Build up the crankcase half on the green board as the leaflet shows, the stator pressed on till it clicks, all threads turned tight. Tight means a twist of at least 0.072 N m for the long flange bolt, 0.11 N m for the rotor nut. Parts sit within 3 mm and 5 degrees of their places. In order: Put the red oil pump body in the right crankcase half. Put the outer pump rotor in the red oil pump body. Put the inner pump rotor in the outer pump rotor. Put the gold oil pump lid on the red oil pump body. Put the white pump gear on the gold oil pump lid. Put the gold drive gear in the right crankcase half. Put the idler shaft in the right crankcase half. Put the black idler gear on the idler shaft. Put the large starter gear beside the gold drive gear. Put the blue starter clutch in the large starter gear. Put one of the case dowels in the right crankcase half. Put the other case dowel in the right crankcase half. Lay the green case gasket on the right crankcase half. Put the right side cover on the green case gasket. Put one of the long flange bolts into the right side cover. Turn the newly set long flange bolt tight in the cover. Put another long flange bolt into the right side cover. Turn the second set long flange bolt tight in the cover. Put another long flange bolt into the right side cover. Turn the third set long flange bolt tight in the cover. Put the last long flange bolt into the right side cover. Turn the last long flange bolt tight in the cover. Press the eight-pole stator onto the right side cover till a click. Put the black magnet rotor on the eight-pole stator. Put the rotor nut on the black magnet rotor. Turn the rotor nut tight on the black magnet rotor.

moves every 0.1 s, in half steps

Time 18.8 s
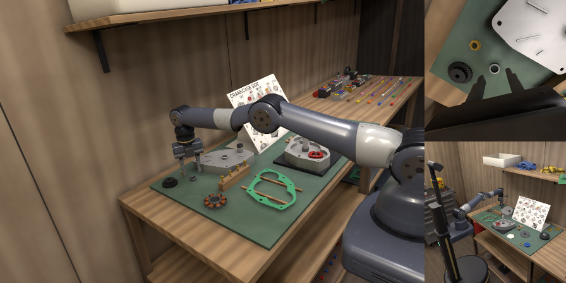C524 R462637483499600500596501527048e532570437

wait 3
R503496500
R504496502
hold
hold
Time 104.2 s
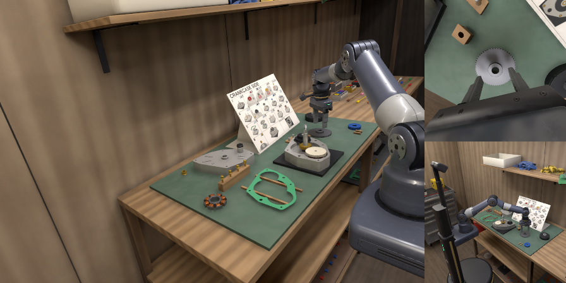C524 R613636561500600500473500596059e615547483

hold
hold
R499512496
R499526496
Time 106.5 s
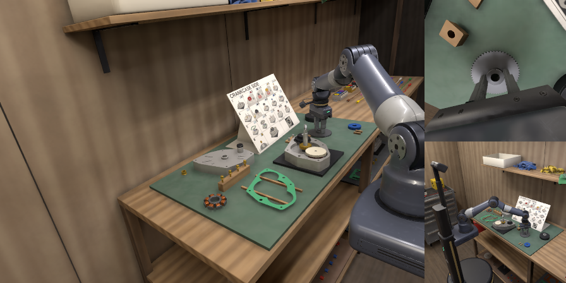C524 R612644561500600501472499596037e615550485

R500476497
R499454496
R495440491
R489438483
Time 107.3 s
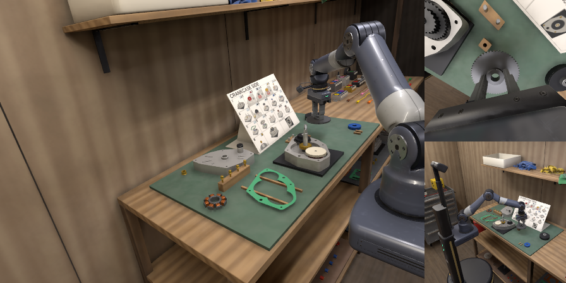C524 R605620549500600500474500597037e612532473

R451416417500502500500
R450422413500502500500
R448426407500504500500
R445432404
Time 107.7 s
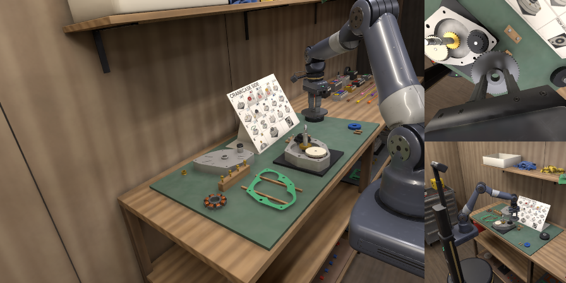C524 R594605530500600501476499597037e608515456

R444442403499502501500
R442452401499502501500
R445466404500504500500
R449480414
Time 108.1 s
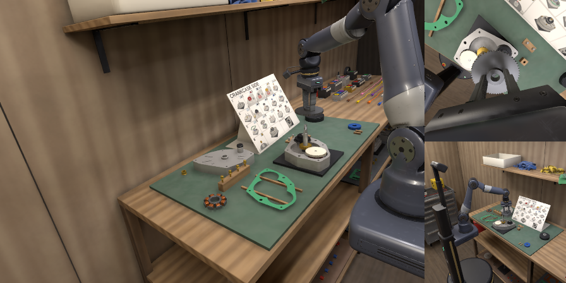C524 R584597511500600501478499598037e606505437

R462498435
R476516456499502501500
R487528477
R492530488
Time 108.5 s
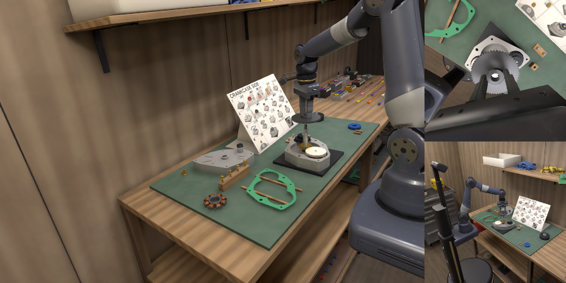C524 R577600501499600500479499598037e605503431

R499518496
hold
R501496499
hold
R500498500
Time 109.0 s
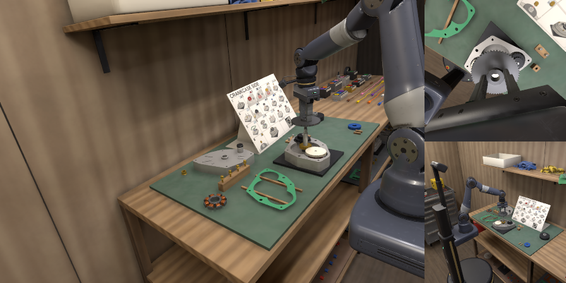C524 R577603500499600500479500598037e605504432

R500510500
R500524500
R501534499
R501538499
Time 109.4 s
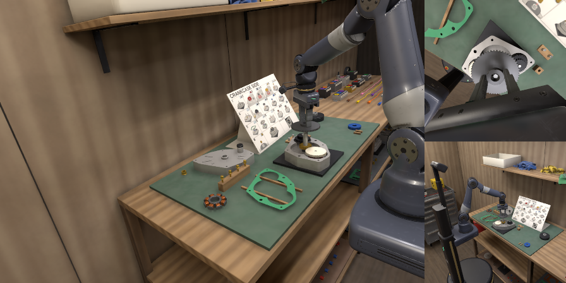C524 R577609501499600500479500598037e604505435

R503530500
R501522499
R501514499
R501512499
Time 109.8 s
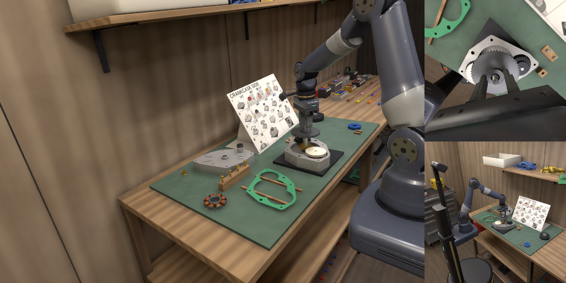C524 R577615501499600500479500598037e602506438

R501506499
hold
hold
R500514500
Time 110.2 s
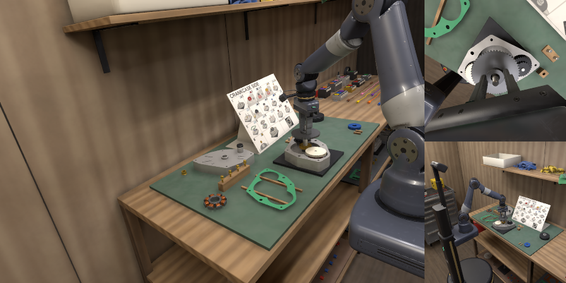C524 R577616501499600500479500598037e602506439

R500532500
R501540499
R501540499
R501530499
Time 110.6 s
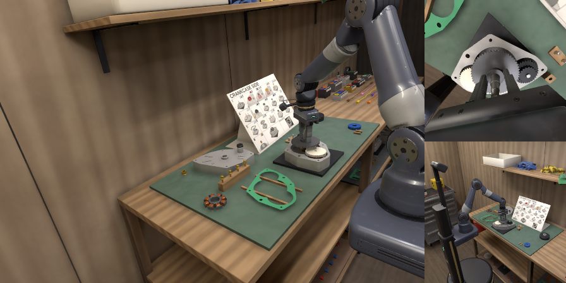C524 R577626501499600500479500598037e600509443

R501518499
R501506499
hold
hold
R500500497500500500510
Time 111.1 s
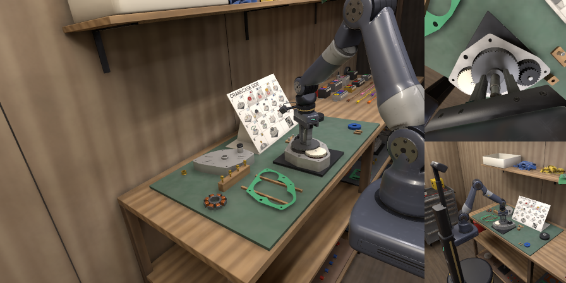C524 R577628501499600500479500598037e600510445

R500500497500500500508
hold
hold
R501486499
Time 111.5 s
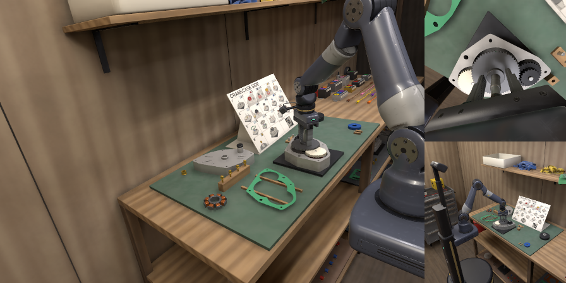C524 R577628501499600500479500598045e600510445

R501462499
R500434500
R500410500
R514410509500504500533
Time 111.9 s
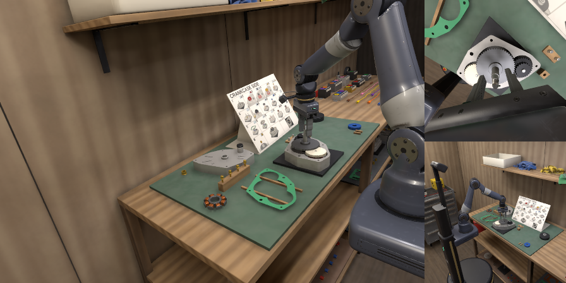C524 R577617501499600500479500598045e602506438

R534432526500510500500
R557464545500518500500
R578500562500526500500
R590522572500530500500
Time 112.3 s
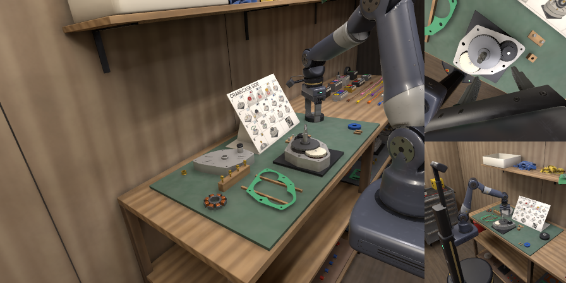C524 R586605508499600501489499599071e607506439

R593528575500530500500
R593528575500530500500
R593528575501530499500
R592528573500528497500
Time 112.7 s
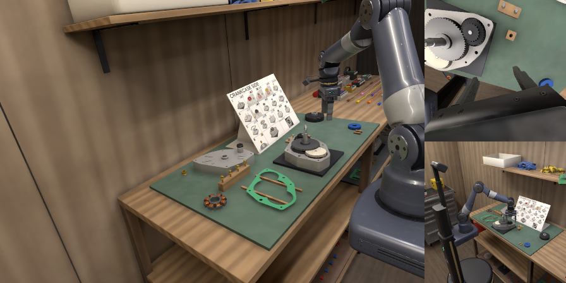C524 R606611525499600500513500599078e614513453

R590528572501528499500
R593528575501530499500
R593526575501530499500
R593528575501530499500
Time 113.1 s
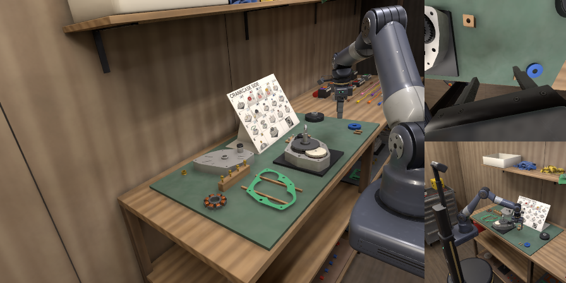C524 R629618544500600500537500593078e623525467

R590528572500530500500
R587530569500530500500
R581532565501526499500
R566536554501520499500
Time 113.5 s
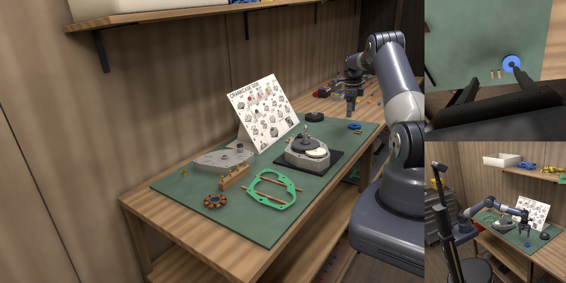C524 R646624558499600499555501584078e633544480

R549542539503516500500
R529542523503510500500
R514540509
R504530504501502499500
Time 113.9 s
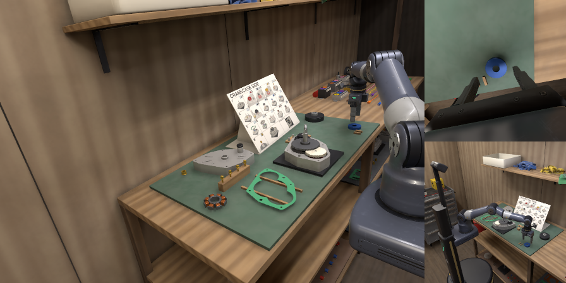C524 R656635566499600500563500578078e637558485

hold
R499500499
hold
hold
